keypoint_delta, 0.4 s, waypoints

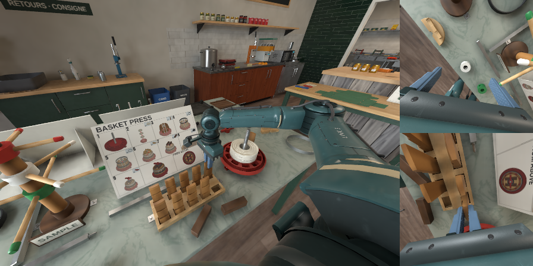R 36 421 388, 0 100 0, -52 0 86, 11. L -501 275 -24, 1 100 0, 29 0 96, 110. Base. Camera 528, 0 57 82, 100 0 0

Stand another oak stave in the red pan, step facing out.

R501484500493500510505500491 L500500500
